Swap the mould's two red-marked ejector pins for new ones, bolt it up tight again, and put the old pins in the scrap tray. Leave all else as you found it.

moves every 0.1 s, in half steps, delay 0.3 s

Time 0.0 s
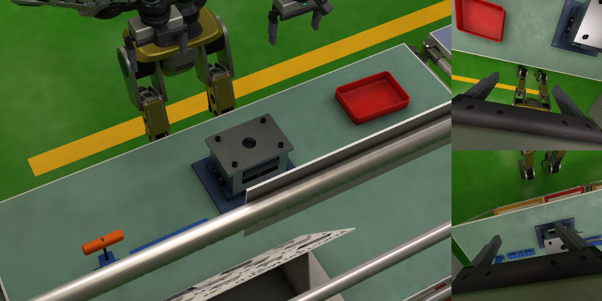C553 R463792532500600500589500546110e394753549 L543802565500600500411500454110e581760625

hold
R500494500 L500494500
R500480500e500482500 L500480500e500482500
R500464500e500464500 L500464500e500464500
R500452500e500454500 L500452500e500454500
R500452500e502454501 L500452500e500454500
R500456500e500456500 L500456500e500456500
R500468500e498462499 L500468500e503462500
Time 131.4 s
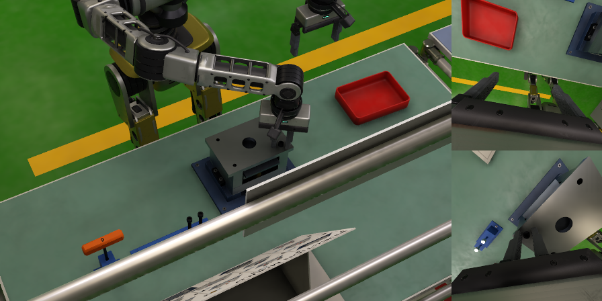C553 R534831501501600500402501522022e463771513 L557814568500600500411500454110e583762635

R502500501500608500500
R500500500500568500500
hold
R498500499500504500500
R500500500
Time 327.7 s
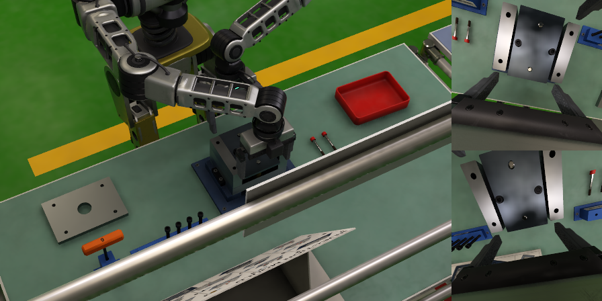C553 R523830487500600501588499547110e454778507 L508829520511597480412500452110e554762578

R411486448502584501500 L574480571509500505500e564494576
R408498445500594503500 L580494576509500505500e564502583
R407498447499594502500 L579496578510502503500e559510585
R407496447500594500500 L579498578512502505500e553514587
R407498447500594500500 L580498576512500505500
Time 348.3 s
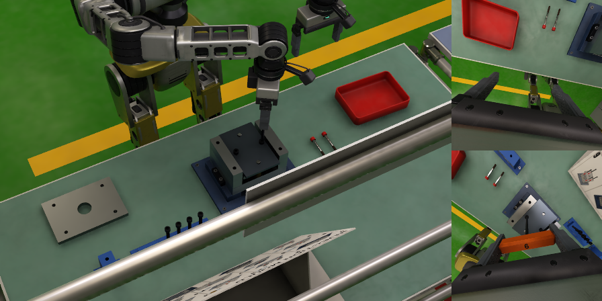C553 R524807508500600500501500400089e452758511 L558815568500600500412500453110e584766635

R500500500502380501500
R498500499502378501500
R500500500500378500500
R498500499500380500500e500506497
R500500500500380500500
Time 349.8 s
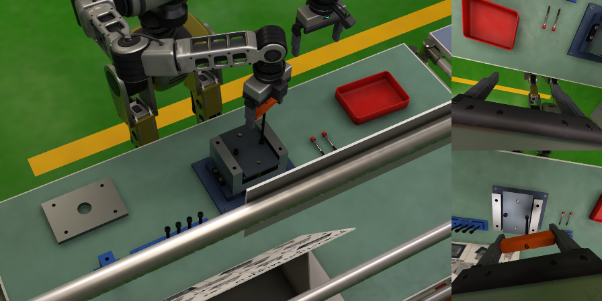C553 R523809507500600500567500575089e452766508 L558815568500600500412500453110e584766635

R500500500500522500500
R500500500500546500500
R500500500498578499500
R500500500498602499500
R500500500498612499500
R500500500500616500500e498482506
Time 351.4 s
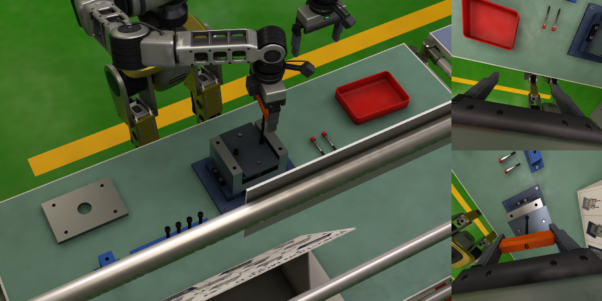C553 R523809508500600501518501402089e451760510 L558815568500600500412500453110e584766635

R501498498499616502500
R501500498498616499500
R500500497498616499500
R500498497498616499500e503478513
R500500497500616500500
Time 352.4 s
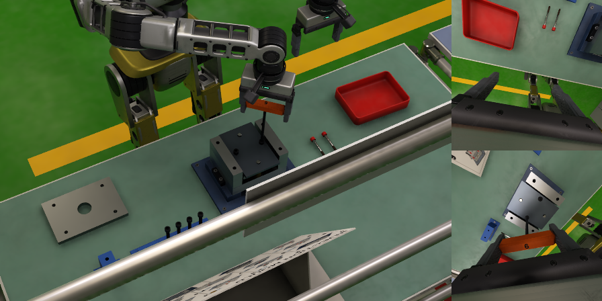C553 R524809507500600500407500537089e452751515 L558815568500600500412500453110e584766635

R500498500497568500500
hold
R500498500498504499500
hold
hold
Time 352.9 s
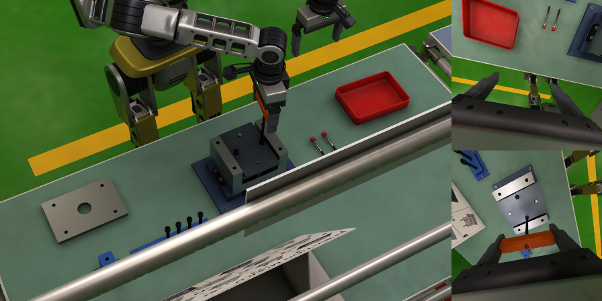C553 R523809507500600500474500596089e453746519 L558815568500600500412500453110e584766635

R501490498500492500500
R501484498500480500500
R500486500498458499500
R500496500498434499500
R500500500499408502500
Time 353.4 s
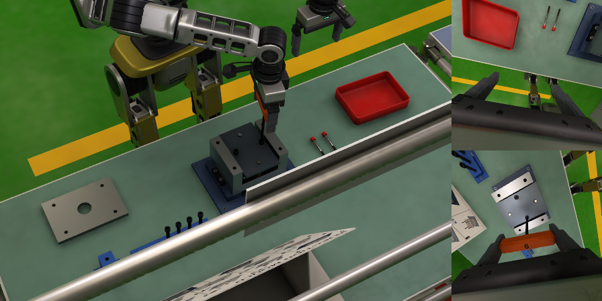C553 R523809507500600500473500596089e453746519 L558815568500600500412500453110e584766635

R502500501500390503500
R502502501502382501500
R502500501500380500500
R499500502500380500500
R500500503500380500500
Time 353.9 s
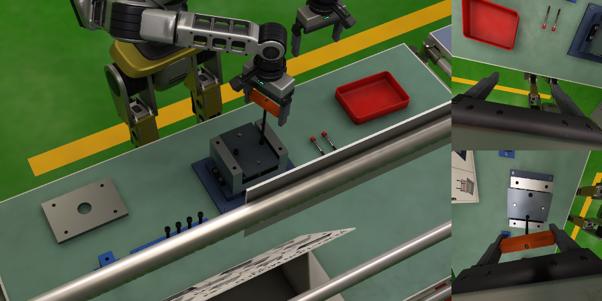C553 R524807507500600499419500559089e452749517 L558815568500600500412500453110e584766635

R499500502500380500500e502514491
R500500500500380500500
R499500502500378500500
R499500502500378500500
R500500500500380500500
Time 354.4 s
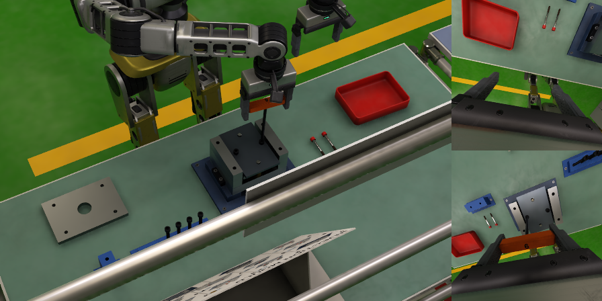C553 R524807507500600500411500454089e452754513 L558815568500600500412500453110e584766635

R500500500500380500500
R500500500500380500500e501510496
R499500502500380500500
R499498502500380500500
R500498500500378500500
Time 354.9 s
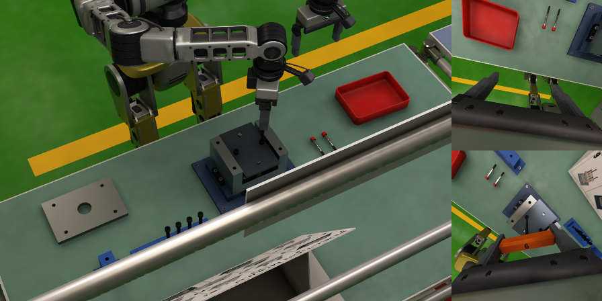C553 R524807507501600500501500400089e451759511 L558815568500600500412500453110e584766635

R498500499499378502500
R498500499499380502500
R500500500500380500500
R500500500502380501500e501506498
R498500499502380501500
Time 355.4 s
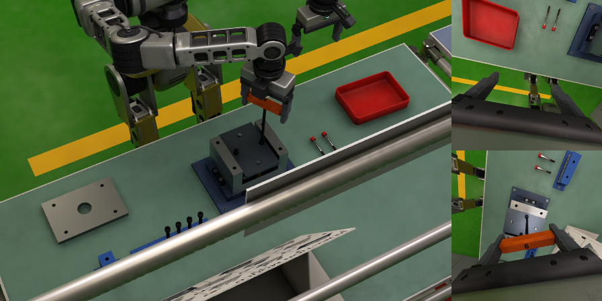C553 R523807508501600500590499457089e452762510 L558815568500600500412500453110e584766635

R500500500500386500500
R500502500500418500500
R501504498500456500500
R500508500500484500500
R500512500
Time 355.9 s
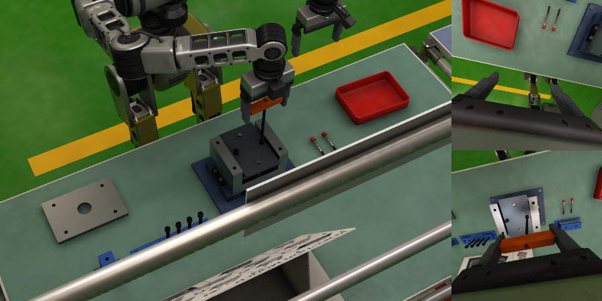C553 R523807507500600500580500560089e452765509 L558815568500600500412500453110e584766635

hold
R500504500500500500500
hold
hold
R500498500500522500500
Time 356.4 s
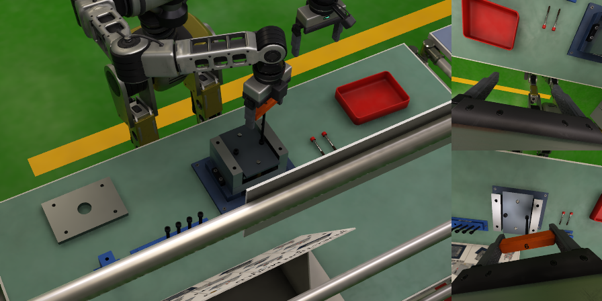C553 R523809507500600500567500574089e452767508 L558815568500600500412500453110e584766635

R500498500500548500500
R500500500500578500500
R500500500498602499500
R500500500498614499500
R500500500498616499500e496482505
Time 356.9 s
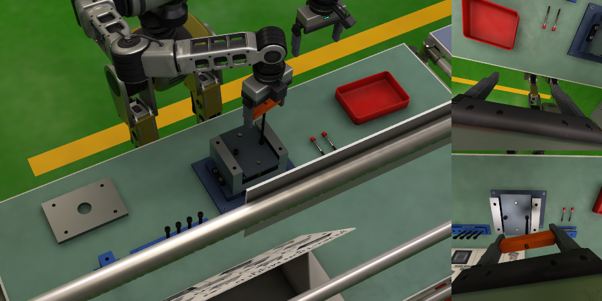C553 R523809507500600500578500562089e452766508 L558815568500600500412500453110e584766635

R502500501500616500500
R502500501500616500500
R503500500498614499500
R501500498498614499500
R501500498498616499500
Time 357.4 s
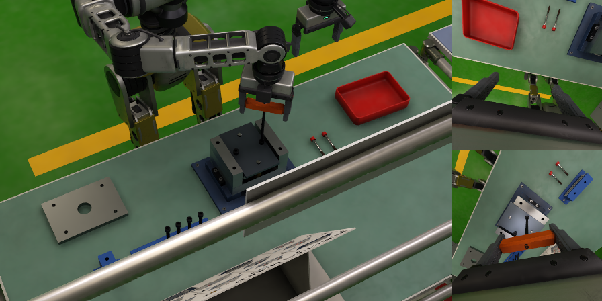C553 R523809508500600500595500467089e451763509 L558815568500600500412500453110e584766635

R501500498500616500500
R501500498500616500500e501480508
R501500498498616499500
R501498498497616500500
R501498498497616500500
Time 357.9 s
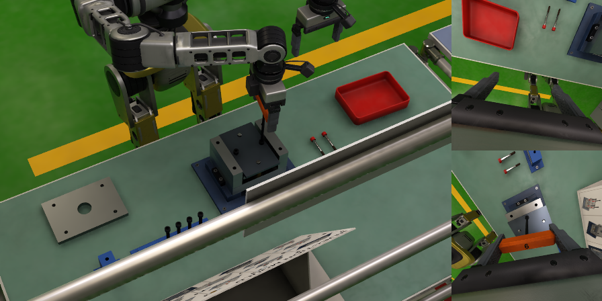C553 R523810508500600501518501402089e452761510 L558815568500600500412500453110e584766635

R501500498498616499500
R501500498498616499500
R501498498498616499500
R501498498500616500500
R500500497500616500500e504478514
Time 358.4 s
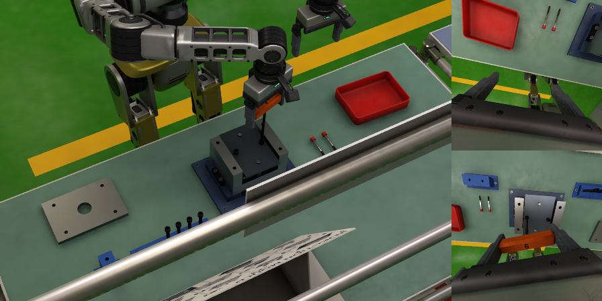C553 R524810508500600500423500436089e451756512 L558815568500600500411500453110e584766635

R500498497498616499500
R500498500497616500500
R500500500497616500500
R500498497498616499500
R500498497498608499500
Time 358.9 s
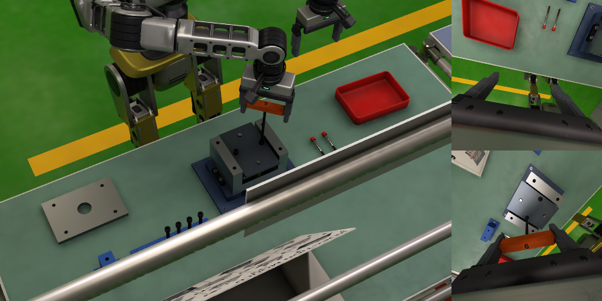C553 R524810507500600501404500527089e452751515 L558815568500600500412500453110e584766635

R500498497500568500500
R501498498498526499500
hold
hold
R501490498498492499500
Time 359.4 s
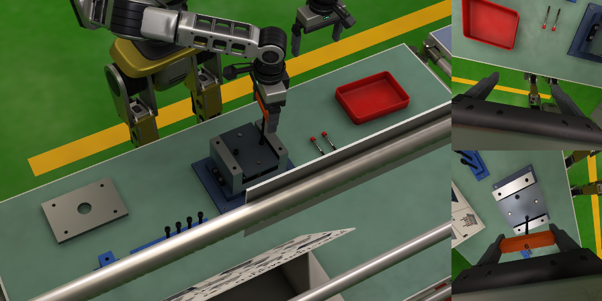C553 R523810507500600500473500596089e453747518 L558815568500600500412500453110e584766635

R501484498498480499500
R501486498498458499500
R499496502500432500500
R499500502500408503500
R500500503500390503500
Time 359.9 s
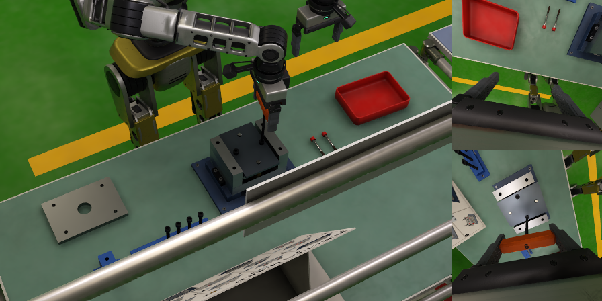C553 R524808507501600500469501595089e452747518 L558815568500600500412500453110e584766635

R502500501502382501500e500516490
R500500500500380500500
R500500500500380500500
R500500503500380500500
R502500501500380500500
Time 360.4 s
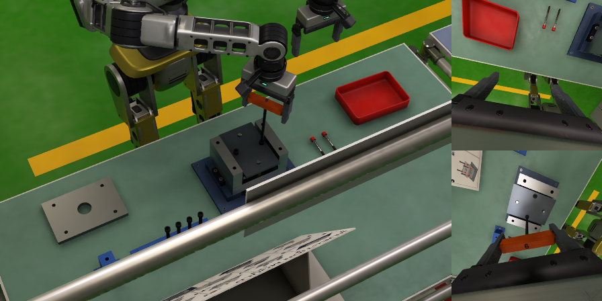C553 R524807507500600500408500539089e452751516 L558815568500600500412500453110e584766635

R500500500500380500500
R499500502500380500500
R499500502500380500500
R499500502500378500500e502512494
R500500500500378500500
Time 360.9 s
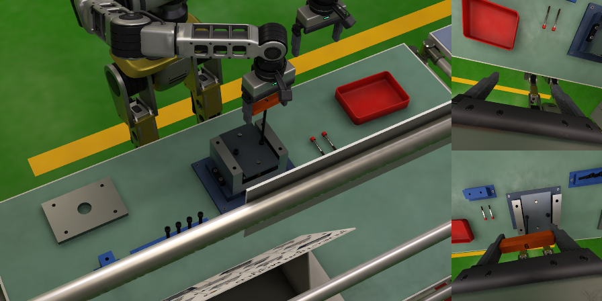C553 R524807507500600500423500436089e452756513 L558815568500600500412500453110e584766635

R499500502500380500500
R499500502502380501500
R500500500500380500500
R500500500500380500500
R498500499500378500500e500506497
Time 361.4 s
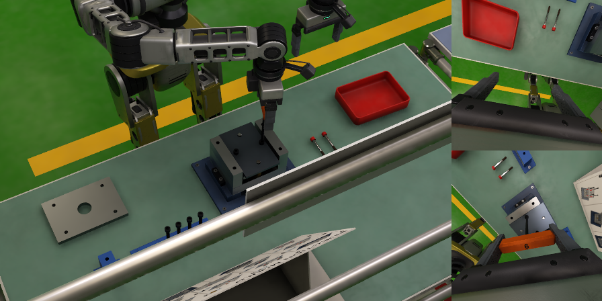C553 R523808508500600500523500403089e451760511 L558815568500600500412500453110e584766635

R498500499500378500500
R498500499500380500500
R500500500500380500500
R501498498500380500500
R500500500499386502500
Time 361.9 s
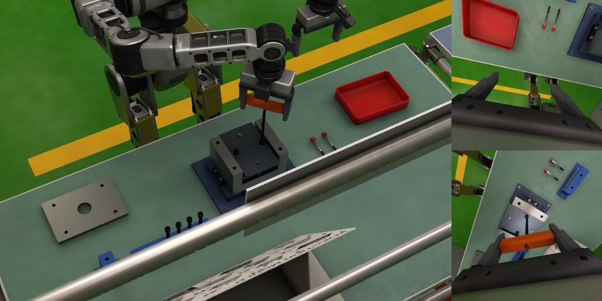C553 R523807507501600500597499478089e452763509 L558815568500600500412500453110e584766635

R500502500499418502500
R500504500500456500500
R500508500500484500500
R500512500
hold
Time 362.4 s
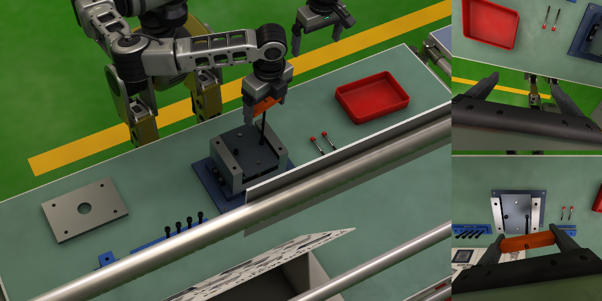C553 R523808507500600500572500569089e452766509 L558815568500600500411500453110e584766635

R500504500500500500500
hold
hold
R500498500500522500500
R500498500500548500500
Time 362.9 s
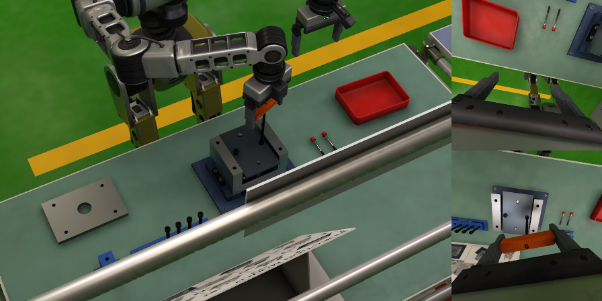C553 R523810507500600500567500574089e452767508 L558815568500600500412500453110e584766635

R500500500500580500500
R500500500500604500500e495486503
R500500500498616499500
R500500500498620499500
R500500500498620499500
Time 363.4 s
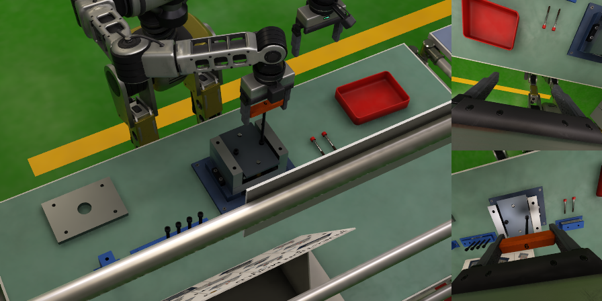C553 R523810507500600500592500540089e452767508 L558815568500600500412500453110e584766635

R500500500500618500500
R501500498500618500500
R503500500500620500500
R502500501497620500500e501480508
R502498501497620500500
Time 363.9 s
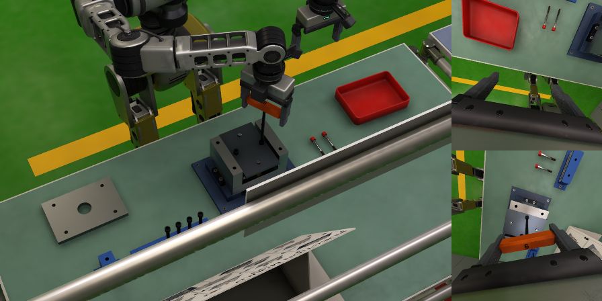C553 R523810508500600500578500437089e452764509 L558815568500600500412500453110e584766635

R501498498498618499500
R501498498498618499500
R501498498498620499500
R501498498498620499500
R500498497498620499500e500478510
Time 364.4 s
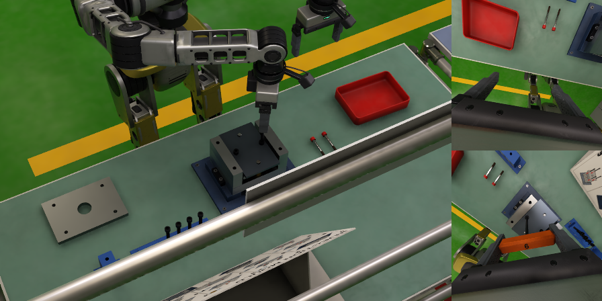C553 R523810508500600500480500402089e452760511 L558815568500600500412500453110e584766635

R500498497498620499500
R501498498498618499500
R501498498500618500500
R500498497500620500500
R500498497500622500500
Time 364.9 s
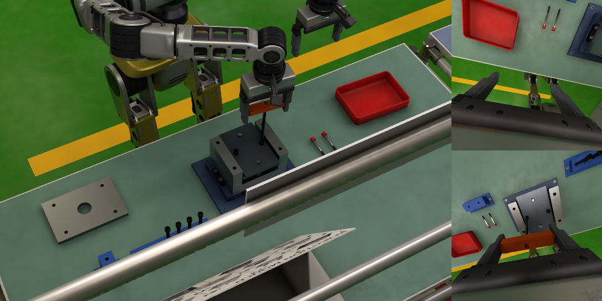C553 R524810507501600500404501473089e451755513 L558815568500600500412500453110e584766635

R498498499500624500500e504476517
R498500499500618500500
R500500497500578500500
hold
R501498498500514500500
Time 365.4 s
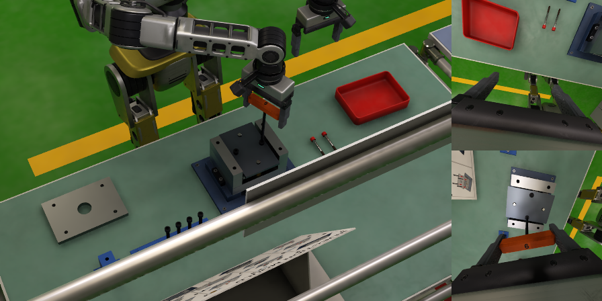C553 R523810507501600500422501563089e452751516 L558815568500600500412500453110e584766635

hold
hold
R501498498500494500500
R501498498500480500500
R501496498500480500500
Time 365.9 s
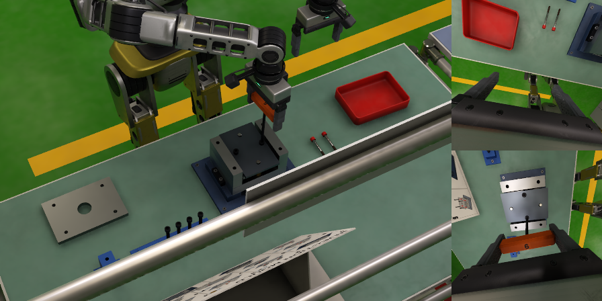C553 R523810507500600500445501583089e452749517 L558815568500600500412500453110e584766635

R500492500
R500488500
R500486500498494499500
R500488500500478500500
R500492500502458501500
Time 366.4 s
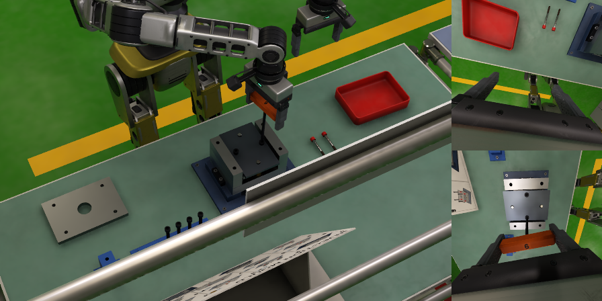C553 R523809507500600500437500577089e452750516 L558815568500600500411500453110e584766635

R500494500502432501500
R498494499500410500500
R497492500500402500500
R496492499500400500500
R494492498500400500500
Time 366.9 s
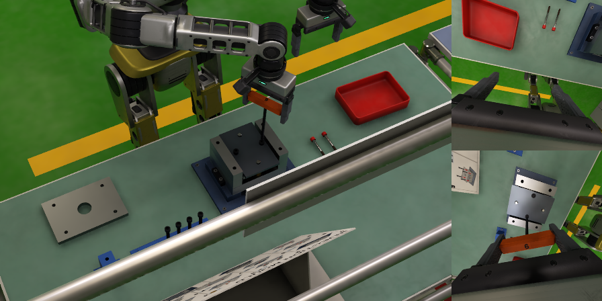C553 R523806507500600500412500547089e452751516 L558815568500600500412500453110e584766635

R491494498500400500500
R488496498500400500500e489504491
R487496497500400500500
R487498497500398500500
R485500496500398500500
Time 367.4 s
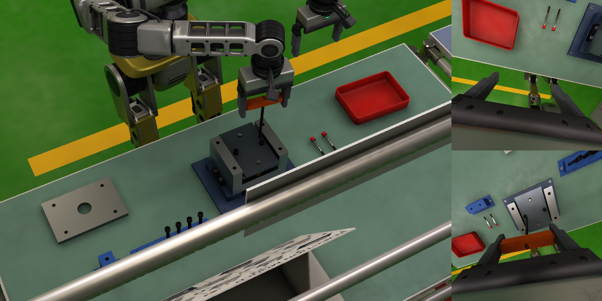C553 R522805507500600500405500467089e450754513 L558815568500600500412500453110e584766635

R483500496500400500500
R483500496500400500500
R483500496500400500500
R483500496500400500500
R483498496500400500500
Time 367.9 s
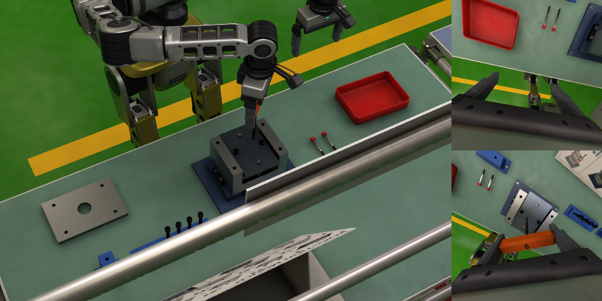C553 R518804506500600500478500402089e447757510 L558815568500600500412500453110e584766635

R484500497502398501500e488508493
R485500496502398501500e489506494
R485500496500400500500
R487500497500400500500
R487500497500400500500
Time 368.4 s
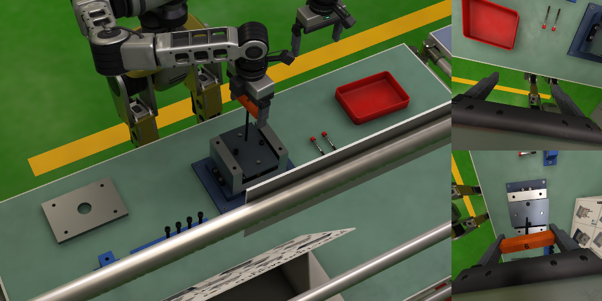C553 R513804505500600500565500424089e442760507 L558815568500600500412500453110e584766635

R490498497500398500500
R490498497500398500500
R491500498500400500500
R493500499500400500500
R494500498499400502500e497504497
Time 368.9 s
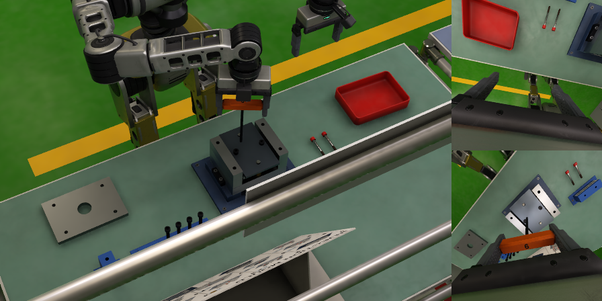C553 R510804504500600500600500507089e439763505 L558815568500600500412500453110e584766635

R494500498499402502500
R496500499500420500500
R497502500502442501500
R498502499500468500500
hold
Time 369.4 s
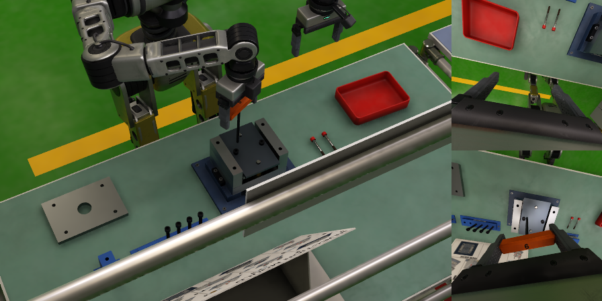C553 R508804503500600500557500582089e438766503 L558815568500600500411500453110e584765635

R500500500
hold
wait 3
R499502494
R499506486502498501500
R498508483
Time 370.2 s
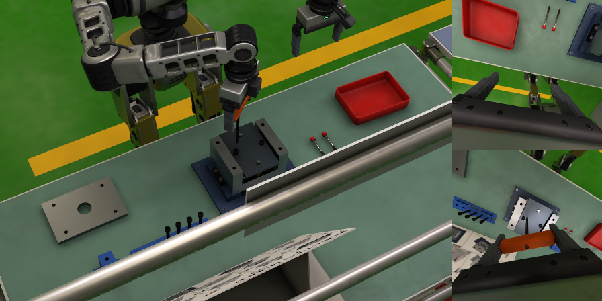C553 R508804503500600500540500592089e438767503 L558815568500600500412500453110e584766635

R499508486500500500500
R499506492
R499506494
hold
R501502498
